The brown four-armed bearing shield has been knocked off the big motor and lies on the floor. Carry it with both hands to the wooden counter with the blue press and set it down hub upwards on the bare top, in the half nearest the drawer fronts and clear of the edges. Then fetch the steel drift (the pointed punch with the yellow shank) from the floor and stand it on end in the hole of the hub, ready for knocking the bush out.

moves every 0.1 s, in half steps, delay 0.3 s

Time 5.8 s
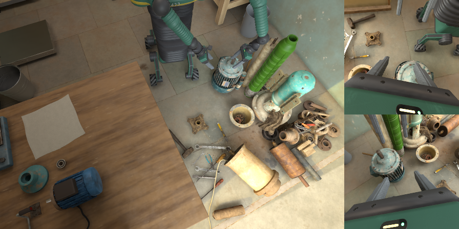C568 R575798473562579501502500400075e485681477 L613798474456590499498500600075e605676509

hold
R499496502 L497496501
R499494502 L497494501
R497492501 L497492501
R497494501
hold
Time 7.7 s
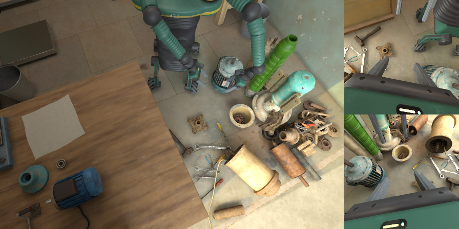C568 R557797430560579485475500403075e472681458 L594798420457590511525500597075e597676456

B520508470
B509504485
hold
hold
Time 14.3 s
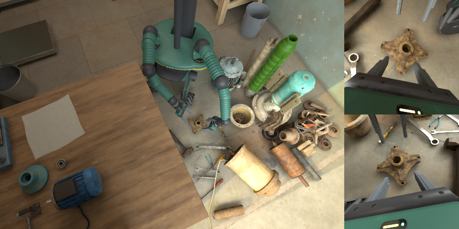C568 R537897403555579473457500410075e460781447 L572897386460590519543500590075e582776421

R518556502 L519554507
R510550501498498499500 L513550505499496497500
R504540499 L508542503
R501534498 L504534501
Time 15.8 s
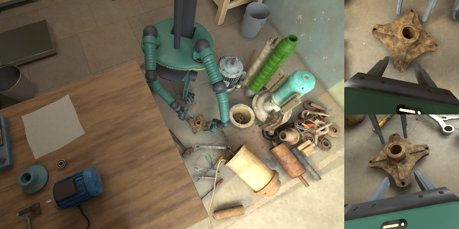C568 R542916403556579475459500409075e462804452 L577917388460590518540500592075e583798425

hold
R500498500 L500498500
R500504500 L500502500
R500508500 L499508502
R500508500 L499508502
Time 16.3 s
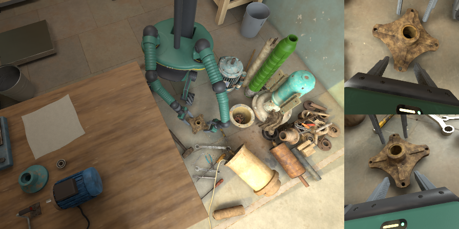C568 R542916403556579475459500409075e462805452 L577917388460590518540500592075e583799425

R499508502 L499508502
R499508502 L500508500
R498508499 L499510502
R500496500 L499496502
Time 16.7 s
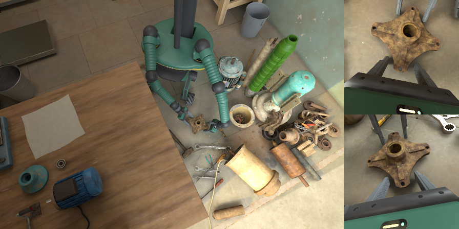C568 R542918403556579475459500409075e462807453 L577919388460590518540500592075e582801426

hold
hold
hold
hold
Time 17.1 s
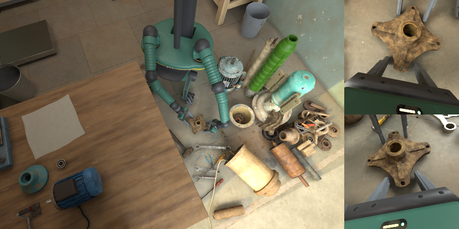C568 R542919403556579475460500409075e462808454 L577919388460590518540500591075e582803427

hold
R498496499
R498496499500500500460 L500494500500500500460
R500496500500500500460 L500494500500500500460
R500496500500500500460 L500494500498500499460
R500496500500500500460 L499496502498500499460
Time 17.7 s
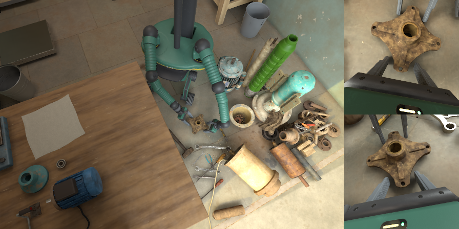C568 R542919403556579475459500409075e462808454 L577919388460590518540500591075e582802426

R501496503500500500490 L499496502500500500490
R501496503500500500490 L499496502500500500490
R501496503500500500490 L499496502500500500490
hold
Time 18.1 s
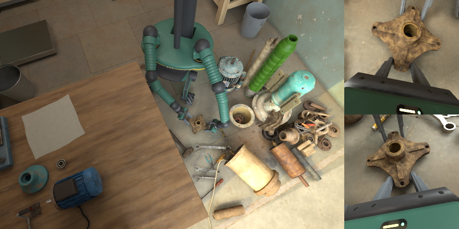C568 R542919403556579475459500409054e462808454 L577919387460590518540500592052e582801426

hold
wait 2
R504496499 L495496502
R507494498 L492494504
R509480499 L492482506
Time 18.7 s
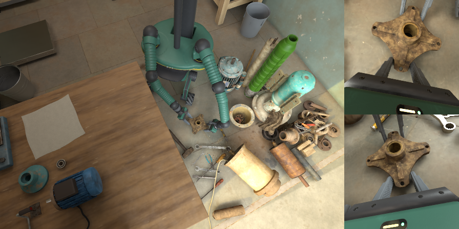C568 R542919403556579475459500409054e462807453 L577919387460590518540500592052e582801426

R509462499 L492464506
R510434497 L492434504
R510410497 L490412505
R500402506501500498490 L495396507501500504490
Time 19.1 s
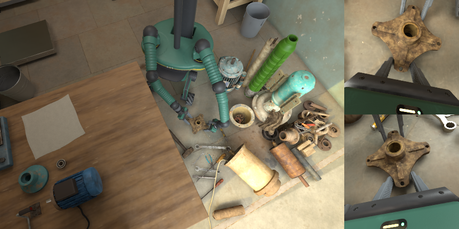C568 R542918404555580476459500409054e463806453 L577918388462591517540500592052e583799425

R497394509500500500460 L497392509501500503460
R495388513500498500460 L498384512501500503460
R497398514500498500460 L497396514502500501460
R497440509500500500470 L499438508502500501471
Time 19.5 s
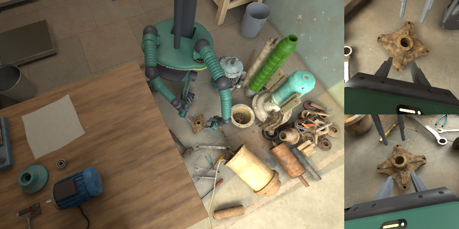C568 R543900403556579475459500409047e464788448 L576901389460590517540501592050e584780422

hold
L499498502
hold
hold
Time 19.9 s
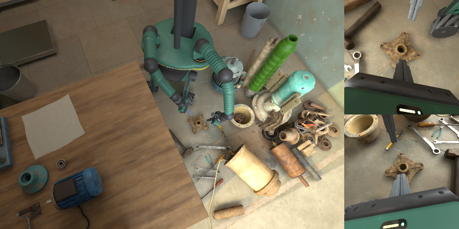C568 R542884405556579474459499409000e464767447 L575885391460590517540501592000e584761423

R500518500500500500540 L501518498500500500540
R499540497500502500540 L502538494500502500540
R499556497500502500540 L503556492500502500540
R498558495500502500540 L503560491498502499540
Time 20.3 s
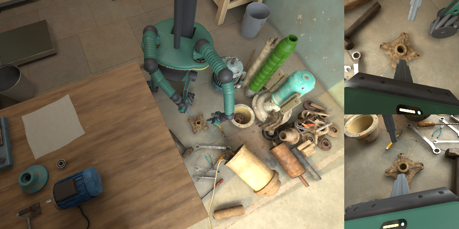C568 R542885405556579475459500409000e464768447 L575885391460590517540500592000e584761423

R498562495500502500540 L503562491498502499540
R498562495498502499533 L501562492500502500500
R498562499 L502562494500502500500
R498560499 L502560494
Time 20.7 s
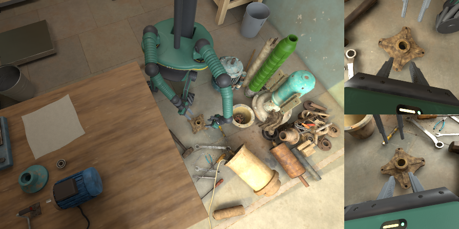C568 R542897404556579474458500409049e465778447 L576897389460590518542500591056e584773422

R498548499 L501550496
R498538499 L501540498
R499532497 L500532500
R498528499 L500526500
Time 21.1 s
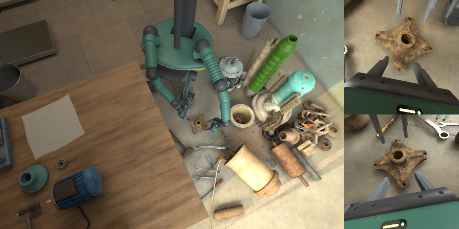C568 R542910404556579474458500409075e464793449 L576911388460590519543500590075e583789423

R500516500 L500514500
hold
hold
L500496500
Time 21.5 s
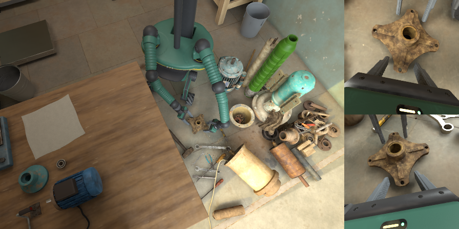C568 R542918404556579474458500409075e463803452 L576918388460590519543500590075e582800425

hold
R499498502 L500498500
R499504502 L500504500
R500508500 L500508500
R500508500 L499508502
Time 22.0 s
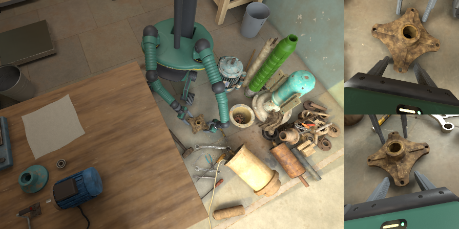C568 R542918404556579474458500409075e463805452 L576918388460590519543500590075e582801426

R500496500 L499496502
hold
hold
hold
